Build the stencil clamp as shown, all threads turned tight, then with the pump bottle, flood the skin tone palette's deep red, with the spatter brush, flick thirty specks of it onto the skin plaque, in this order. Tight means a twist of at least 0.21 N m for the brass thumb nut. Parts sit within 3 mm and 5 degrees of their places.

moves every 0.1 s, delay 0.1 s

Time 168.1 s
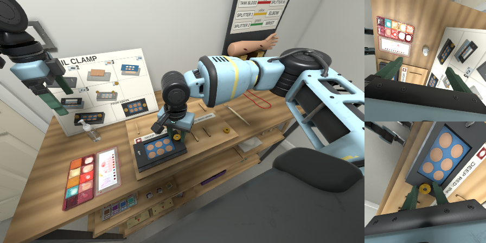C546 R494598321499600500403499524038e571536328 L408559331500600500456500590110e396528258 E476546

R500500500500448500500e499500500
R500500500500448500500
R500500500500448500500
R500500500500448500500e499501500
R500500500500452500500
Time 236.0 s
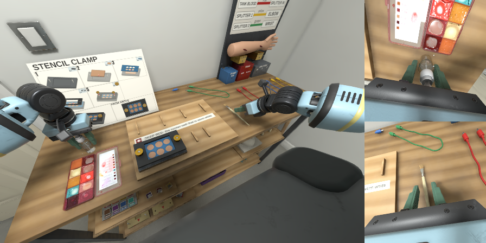C546 R569601370468571563589500545031e638546280 L407602319500600500409500458041e382552246 E476546

L500507500
hold
L500502499
L499498499
L499496500
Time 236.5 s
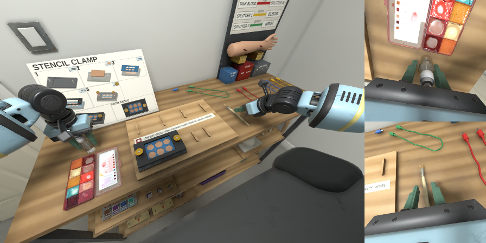C546 R569601370468571563589500545031e638546280 L407602319500600500409500458041e382553246 E476546

L500496500
hold
L500499500
hold
hold
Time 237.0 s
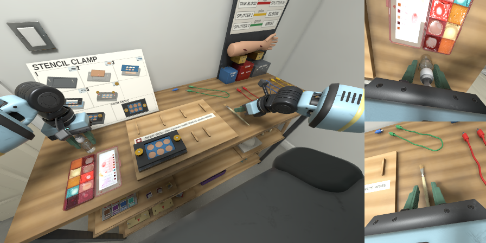C546 R569601370468571563589500545031e638546280 L407601319500600500409500458041e382552246 E476546

L500498500
L500497500
L500497500
L500499500500500500481
hold
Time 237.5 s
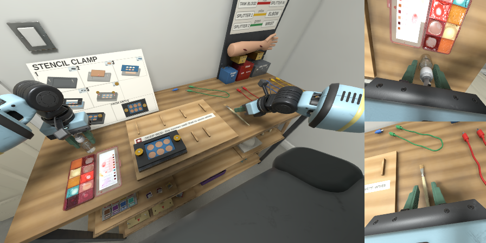C546 R569601370468571563589500545031e638546280 L407600319500600500409500458041e382552246 E476546

hold
hold
L500499500
L500495501
L500490503500501500500
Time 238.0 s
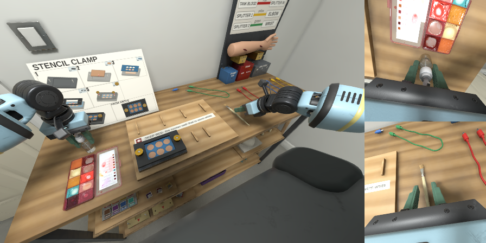C546 R569601370468571563589500545031e638545280 L407599319500600500409500458034e382552246 E476546

L501490505500506500500
L501494506500513500500
L500497507500524500500e504494505
L500497508500533500500e505494506
L501498508499536500500e506496507
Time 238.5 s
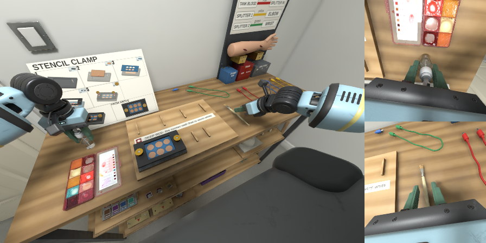C546 R569601370468571563589500545031e638546280 L407596321500600500402500478034e384549249 E476546

L501500507499537499500e506498507
L500500508499537499500e506498506
L500499508500537500500
L501501508500537500500
L501500508500537500500
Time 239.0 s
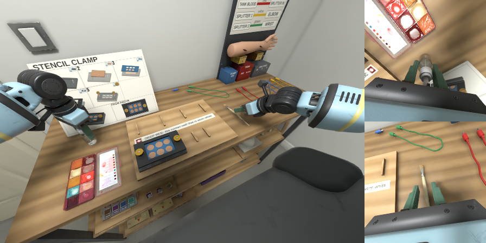C546 R569601370468571563589500545031e638546280 L407596326500600499411500545034e387548252 E476546

L501502508500535500500
L501503508500530500500
L501505507500519500500
L500507506500509500500
L500509504
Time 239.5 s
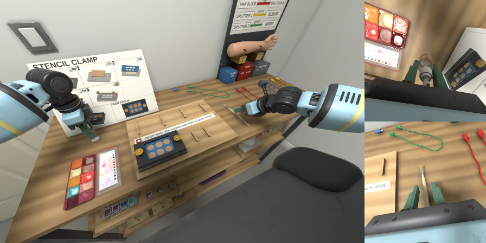C546 R569601370468571563589500545031e638546280 L408597330499600500450500586034e390549256 E476546

L501508502
L500505501500500500500
hold
hold
hold
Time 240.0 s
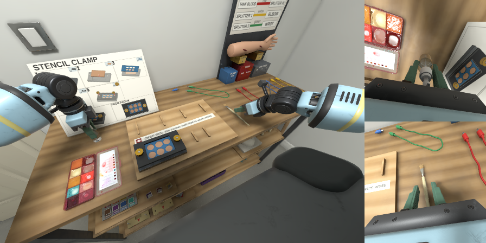C546 R569601370468571563589500545031e638546280 L408600331499600500452500588034e392550257 E476546

L500501500499500500522
hold
hold
hold
hold
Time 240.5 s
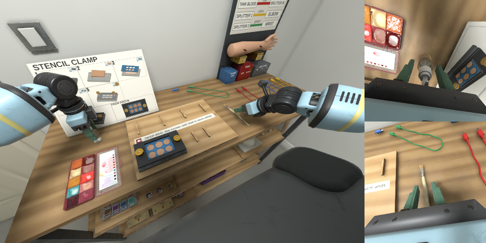C546 R569601370468571563589500545031e638546280 L408600331499600499452500588056e392550257 E476546

hold
R498503501 L500496500
R495507504 L500488500e499492499
R494511505 L500477500e499485500
R496514503 L499465500
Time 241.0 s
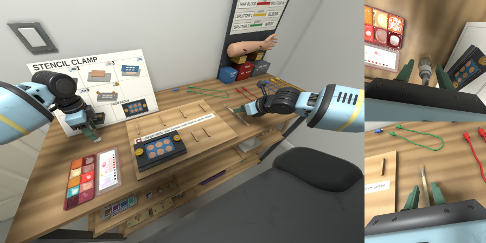C546 R568603371469571563589500545031e638546282 L408598331499600499452500588056e392548257 E476546

R498514501 L500459500
R500511500 L500459501
R500507500500500500469 L500467501
L500478500
L500489500
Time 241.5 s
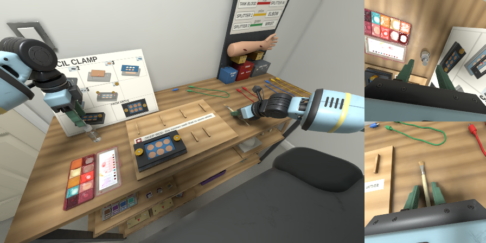C546 R567608372468571563589500545028e636546284 L408578331499600499452500588056e393538258 E476546

L500496501
hold
hold
hold
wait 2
R500494500 L506500497503505501494
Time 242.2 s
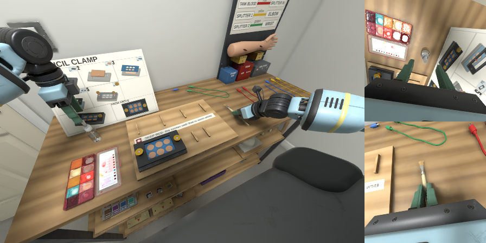C546 R567608372468571563589500545009e636546284 L408575331499600499452500588056e394537258 E476546

R500485500 L513500494507512502487
R499470500 L523499490511520504500e482500483
R499460499500500501500 L531499486514526507494
R496450498498501504500 L539499482515530510500
R490443496496503507500 L546499479515533513493
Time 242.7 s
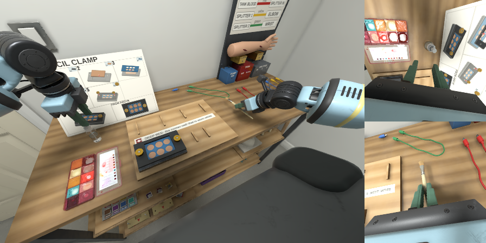C546 R567595371468571563590501544009e638545282 L419575326493598519485480597037e387538252 E476546

R478444491492505513500 L549497477516534516500
R466453486488507519500 L550497476515533518494
R453466482485509522500 L550501476514531521500
R444479478482510524500 L550505476514530523493e517488516
R438490475480510525500 L548511477513528525500
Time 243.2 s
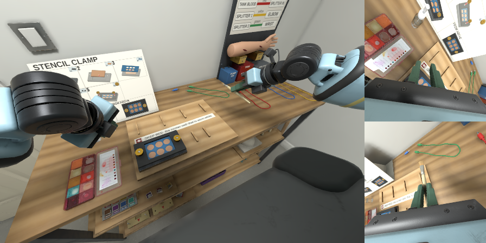C546 R549570364453571553588537529009e636543286 L446575313483583553552462576018e385537250 E476546

R436496473478511525500 L546517478512526528500
R435500473476510523500 L542524479511524529500
R435500473475510522500e478488529 L538529481511522530500e553497536
R435500473474509520500e474485529 L531530484509517525500e559490531
R434498472473509520500e469491530 L524526488506511517500e558484523
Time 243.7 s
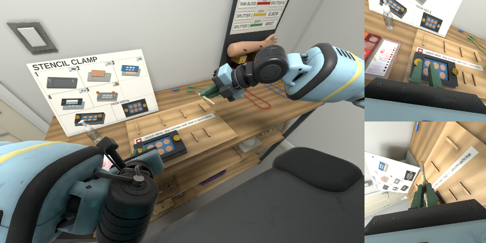C546 R515568349432565534566574488009e625541300 L469587301475556579593490536017e407533266 E476546

R435501471472509518500e465498531 L516520492503505509500e542491514
R437500472471508517500e462500529 L509513495
R436500473470507515500 L504507497
R436499473470506514500
R436500472469506513500e453509524
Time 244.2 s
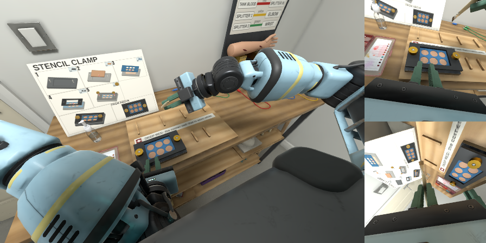C546 R480568333417555510538569438009e605539317 L475595298475550583596500530017e425530274 E476546

R437499472468505511500e449511521
R438499473467504509500e446515517
R437499473467503508500e445518513
R438500473470502507500e443519508
R439502474474501505500e442518504
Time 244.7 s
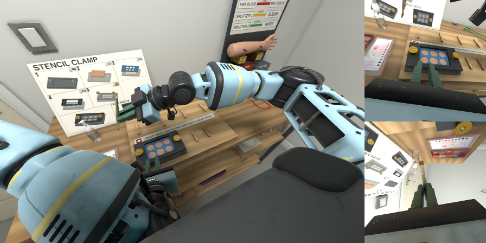C546 R445567318409539487524524406009e576546328 L475595298474550583595500530017e425530274 E476546

R450506480482501503500
R466513486491500501500e466525496
R476515491496500501500e475542491
R481520494497501501500e480542490
R487528496
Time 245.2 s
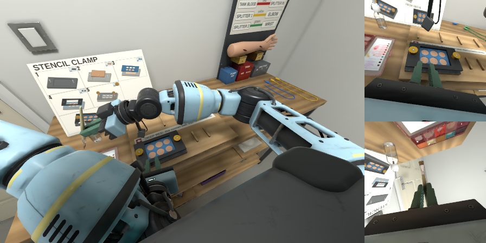C546 R424573308408532478523501403009e553560327 L475595298474550583595500530017e425530274 E476546

R493529498500500500500
R497522499
R500514500
hold
hold
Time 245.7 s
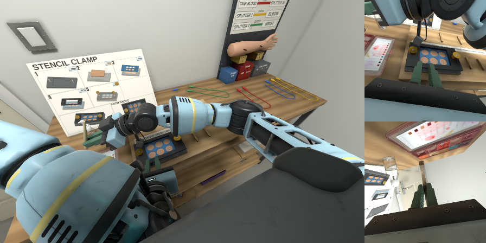C546 R421584307408531478523500403009e549570324 L475595298475550583595500530017e425530274 E476546

hold
R500500500
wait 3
R499506500
R499512499
R499515499
